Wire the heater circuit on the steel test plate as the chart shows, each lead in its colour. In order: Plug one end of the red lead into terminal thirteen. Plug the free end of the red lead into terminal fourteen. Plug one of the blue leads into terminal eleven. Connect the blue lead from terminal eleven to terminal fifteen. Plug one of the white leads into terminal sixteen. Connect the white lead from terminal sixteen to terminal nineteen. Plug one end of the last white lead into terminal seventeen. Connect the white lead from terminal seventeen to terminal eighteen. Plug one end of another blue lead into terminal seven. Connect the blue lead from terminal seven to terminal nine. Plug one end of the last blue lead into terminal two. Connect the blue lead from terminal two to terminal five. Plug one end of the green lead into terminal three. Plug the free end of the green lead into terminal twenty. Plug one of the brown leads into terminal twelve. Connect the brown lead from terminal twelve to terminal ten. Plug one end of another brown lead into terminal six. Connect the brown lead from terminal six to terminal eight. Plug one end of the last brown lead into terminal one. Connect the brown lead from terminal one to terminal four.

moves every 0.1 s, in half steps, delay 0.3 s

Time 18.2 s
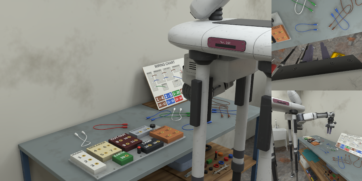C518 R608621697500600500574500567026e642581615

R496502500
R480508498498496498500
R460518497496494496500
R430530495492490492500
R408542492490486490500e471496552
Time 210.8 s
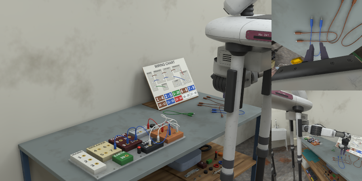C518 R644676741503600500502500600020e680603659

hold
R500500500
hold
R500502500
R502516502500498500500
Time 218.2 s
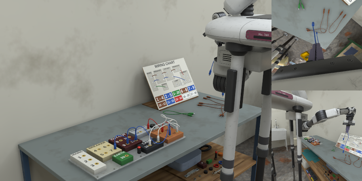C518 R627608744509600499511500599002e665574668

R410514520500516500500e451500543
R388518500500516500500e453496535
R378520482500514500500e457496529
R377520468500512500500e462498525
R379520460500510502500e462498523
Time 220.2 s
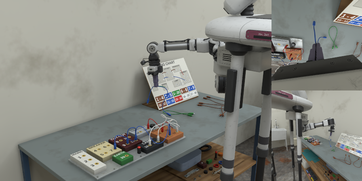C518 R525653719508600496546500589002e608587698

R442614485500506500500e440558503
R450608487502506502500
R462598489
R476576494500502500500
R488554496
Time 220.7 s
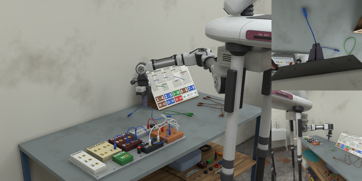C518 R509682715508600495551500586002e592603700

R496528498e492508500
Re496496500
hold
hold
R500508500
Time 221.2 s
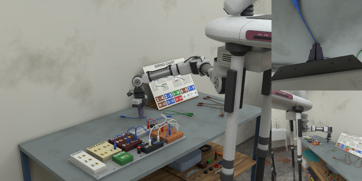C518 R506694714508600495552500586002e587610699

R500514500
R500512500
hold
hold
hold
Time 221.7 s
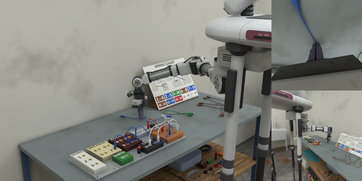C518 R506696714508600495552500586002e587612699

hold
R500500500500500500524
hold
hold
hold
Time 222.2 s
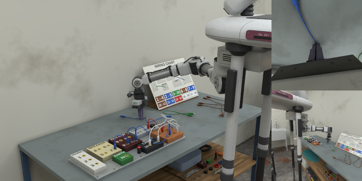C518 R506696714508600495552500586002e587612699

hold
hold
hold
hold
hold
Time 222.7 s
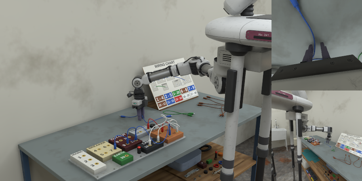C518 R506696714508600495552500586026e587612699

hold
R500484500
R498466502
R498448502
R498440502
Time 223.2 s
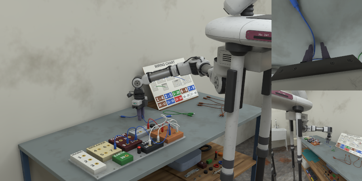C518 R506695714508600495552500586026e587611699

R498446502e506466498
R498460502
R500478500
R500492500
hold
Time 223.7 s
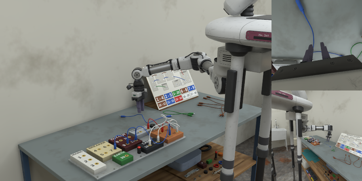C518 R506682714507600495552500586026e588604699

hold
hold
hold
hold
hold
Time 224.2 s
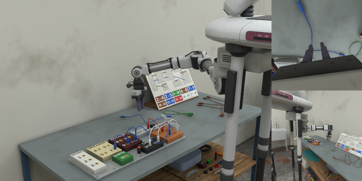C518 R506681714508600495552500586026e588604699

R502482500500498500500
R508468502498494496500
R526476504494482488500
R544496505490468480500
R556510505488458474500
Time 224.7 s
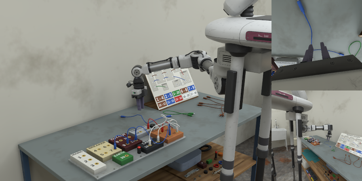C518 R506678714509599495550500587026e589602699

R562512507491454470500e484498498
R566512507493452466500e484492496
R564510507495452466500e486492496
R562508507499452466500e490490496
R562502509503452466500e494482496
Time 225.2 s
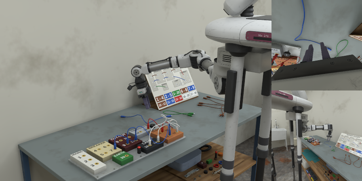C518 R521679716534594495516500599026e586602699

R558498507505456470500
R550498505504462474500
R538508505504472480500
R524518502502482488500
R510516500502492494500
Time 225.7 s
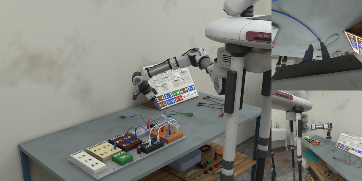C518 R536679718557580515475500597026e585598698

hold
hold
hold
R516510508500496500500
R534522517500492500500
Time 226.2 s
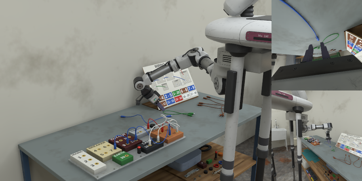C518 R539682718561576521467500594026e585599698

R548534521500490500500e534502507
R548542521500488500500e530508507
R532544515e516514504
R512540504
R500530500
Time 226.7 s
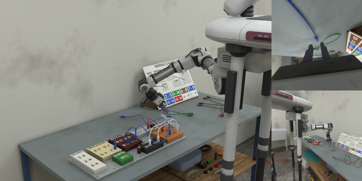C518 R548688722559576525461500592026e591599699

R500522500
R500512500
hold
hold
R500504500500500500475
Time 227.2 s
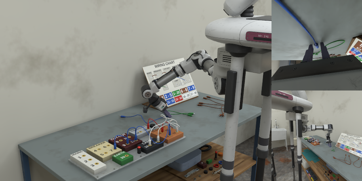C518 R549695723559576526460500592026e591603700

hold
hold
hold
hold
hold
hold
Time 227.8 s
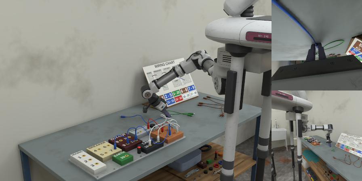C518 R549695723559576527460499592010e591603700

hold
hold
hold
hold
hold
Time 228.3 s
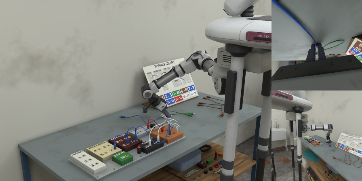C518 R549695723559576527460499591010e591603700

hold
hold
hold
hold
hold
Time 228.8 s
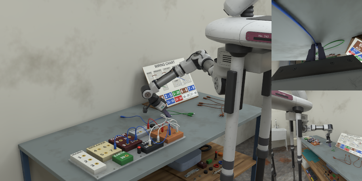C518 R549695723559576527460499591010e591603700

hold
hold
hold
hold
hold
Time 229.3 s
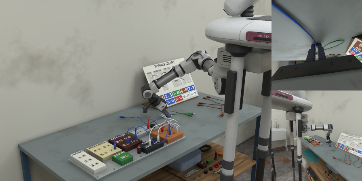C518 R549695723559576527460499591010e591603700

hold
hold
hold
hold
hold
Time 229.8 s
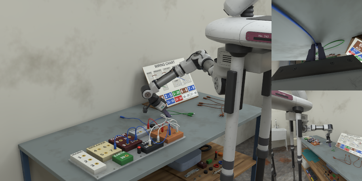C518 R549695723559576527460499591010e591603700

hold
hold
hold
hold
hold
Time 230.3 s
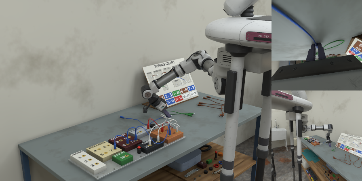C518 R549695723559576527460499591010e591603700

hold
hold
R502480498
R502454498
R498420500e512446494
